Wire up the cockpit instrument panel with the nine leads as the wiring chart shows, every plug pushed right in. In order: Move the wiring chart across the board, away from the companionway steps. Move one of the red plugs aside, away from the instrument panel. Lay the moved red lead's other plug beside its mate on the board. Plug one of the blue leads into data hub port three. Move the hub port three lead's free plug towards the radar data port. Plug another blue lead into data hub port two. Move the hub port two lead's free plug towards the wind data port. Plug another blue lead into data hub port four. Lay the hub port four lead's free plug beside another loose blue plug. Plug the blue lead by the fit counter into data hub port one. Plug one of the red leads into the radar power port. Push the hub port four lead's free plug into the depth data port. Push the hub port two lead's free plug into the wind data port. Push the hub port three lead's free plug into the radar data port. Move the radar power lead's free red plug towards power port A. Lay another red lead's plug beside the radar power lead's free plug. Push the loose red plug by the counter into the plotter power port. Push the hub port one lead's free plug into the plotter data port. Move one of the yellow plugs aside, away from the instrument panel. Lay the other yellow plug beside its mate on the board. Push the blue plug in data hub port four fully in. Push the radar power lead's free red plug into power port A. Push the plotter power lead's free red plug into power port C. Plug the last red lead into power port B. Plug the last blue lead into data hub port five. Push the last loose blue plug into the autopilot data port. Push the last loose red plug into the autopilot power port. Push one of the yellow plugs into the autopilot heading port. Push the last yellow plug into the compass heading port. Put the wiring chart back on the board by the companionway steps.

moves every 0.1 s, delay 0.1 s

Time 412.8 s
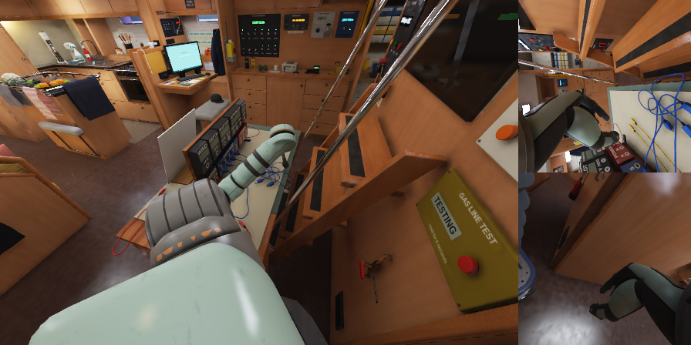C543 R567720169500600500580500561013t513522605i513557605m506537562e519614132 L516606401454574549427500432013t513478604i513442605m506464562e464609335 E562542

hold
hold
hold
R500501499 L500500499e502504499
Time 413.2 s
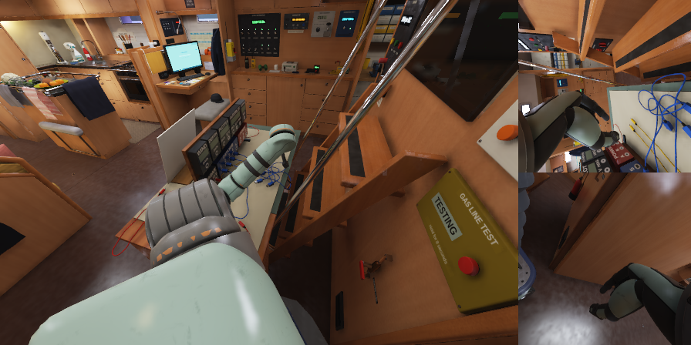C543 R567720169500600500580500561013t513522605i513557605m506537562e518614132 L516606401454574549427500432013t513478604i513442605m506464562e463609334 E562542

R500506500e500507500 L500507500e507513496
R499514500e500514500 L501515500e511524493
R499520499e501520501 L501520500e513530493
R500525499e503523503 L501525500500500501500e512532492
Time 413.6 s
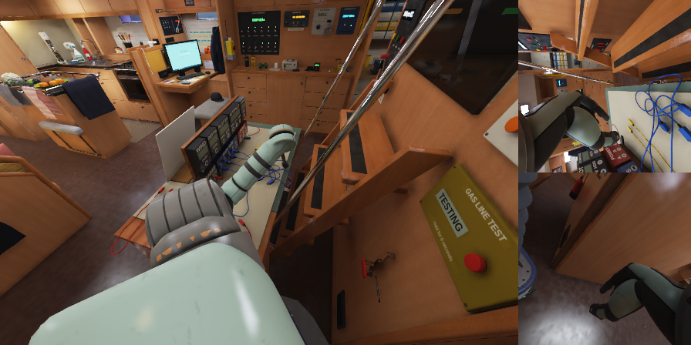C543 R565720168500600500580500561013t513522605i513557605m506537562e518612132 L515607400454574549427500432013t513478604i513442605m506464562e464610332 E562542

R500524500e503522503 L501524500e510530493
R500521500e502521502 L500521500e509527495
R500518500e500519501 L500518499e509526496
R500518500e500519501 L500517499e509526497
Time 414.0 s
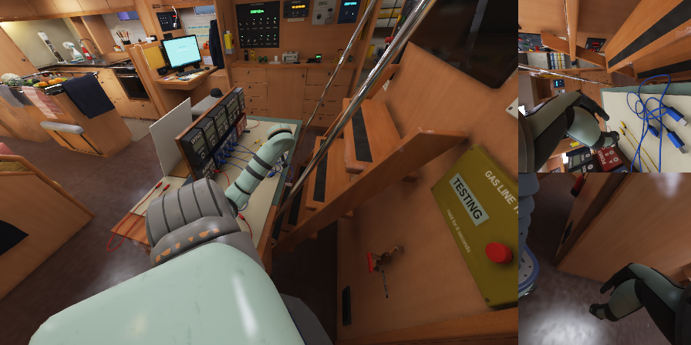C544 R562721166500600500579500561013t513522605i513557605m506537562e516612131 L511608398454574549427499432013t513478604i513442605m506464562e465613327 E562542

R500518500500500501500e501519501 L500518500e510526497
R500518500e501519501 L499517500e511526496
R501518500e501518501 L500516499e512526496
R501514500500500499500e499516499 L500513499e515526497
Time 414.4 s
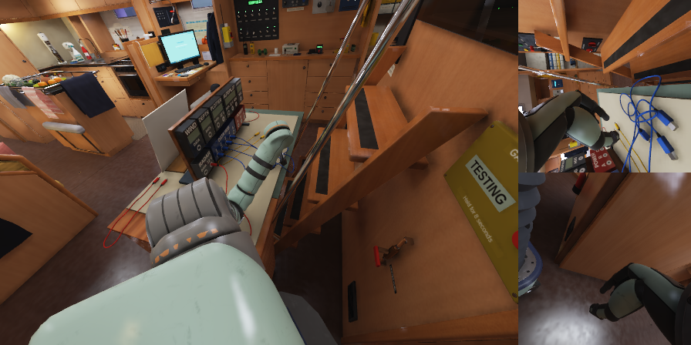C544 R558720164499600499579501561013t513522605i513557605m506537562e512611129 L507607396454574549427499432013t513478604i513442605m506464562e466615323 E562542

R501507500e498511497 L499506499e517521497
R501501500 Le512510498
L500497500500500499500
hold
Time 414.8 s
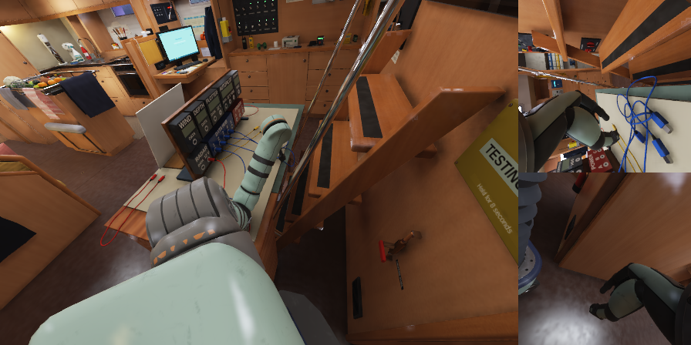C545 R556717163500600499579501561013t513522605i513557605m506537562e509610127 L504603395454574549427499432013t513478604i513442605m506464562e469618321 E562542

R499500500
L499500499
L499501501500497500500
L497501505501492500500
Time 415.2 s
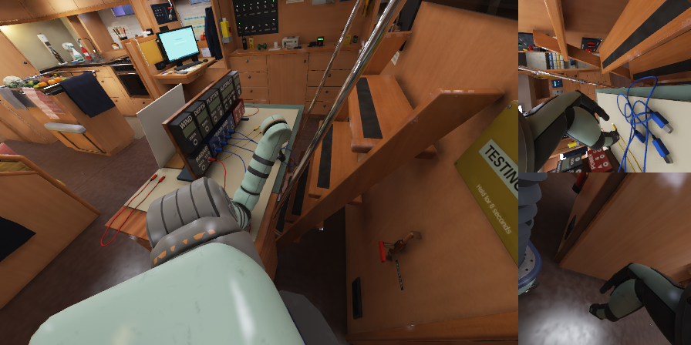C545 R556717163500600499579501561013t513522605i513557605m506537562e510610127 L504604395454574549427500432013t513478604i513442605m506464562e469618321 E562542

L495503510500486500500
L493505516500478500500
L491507520500472501500
L490508522501470500500
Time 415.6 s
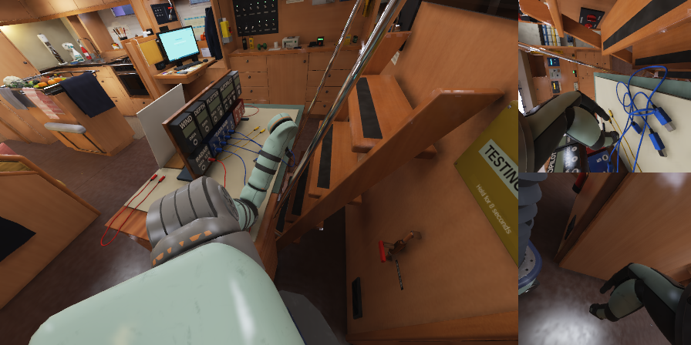C545 R556717163500600499579501561013t513522605i513557605m506537562e510610128 L501606400443574535448500415013t513478604i513442605m506464562e475617323 E562542

L489508523501469500500
L488508524501468500500
L487507524501468500500
L487507523501468501500e523470524
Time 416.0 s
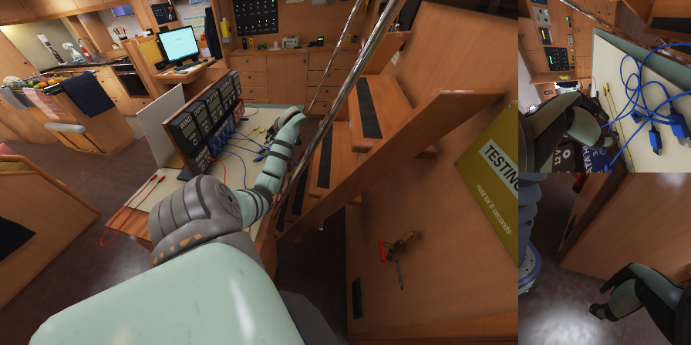C545 R556717163500600499579501561013t513522605i513557605m506537562e509610127 L496610410433574504493500400013t513478604i513442605m506464562e487611329 E562542

L488509522501470501500
L488511520501474500500
L490515515501480499500
L494519508501488499500
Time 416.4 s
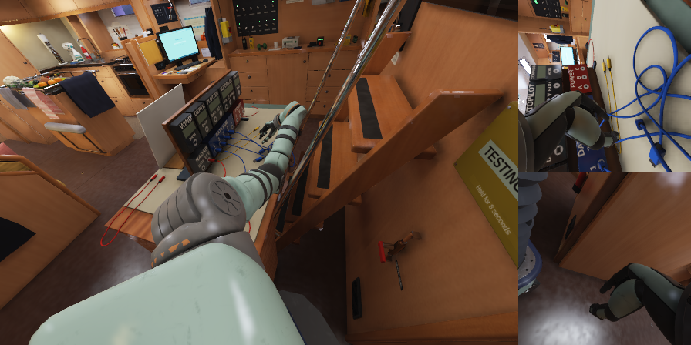C545 R556717163500600499579501561013t513522605i513557605m506537562e510610127 L491616418437574476536500407013t513478604i513442605m506464562e497596339 E562542

L497519504501494500500
L499514501
L499508499
L500503499
